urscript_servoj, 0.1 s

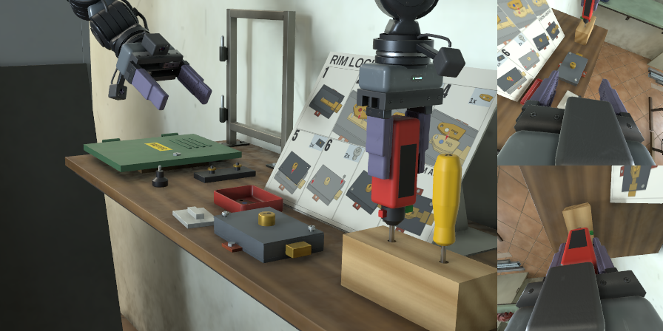R joints 85 32 -124 89 -54 -4 54, 474 -223 168, 0 0 -100, 100 6 0, 47. L joints 38 69 -87 107 -10 18 38, 370 176 209, 23 -83 -50, -96 -27 0, 80. Torso joints 707. Base. Camera -102 -873 367, 48 85 -23, 87 -49 1
servoj([1.4822, 0.5602, -2.1625, 1.5543, -0.9341, -0.0666, 0.9340]) # right
rq_move(127) # right
servoj([0.6603, 1.1971, -1.5244, 1.8748, -0.1708, 0.3176, 0.6670]) # left
rq_move(38) # left
set_torso([0.707])
set_base([0.000, 0.000, 0.0000])

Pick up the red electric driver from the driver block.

rq_move(157) # right
set_base([0.000, 0.000, -0.0001])
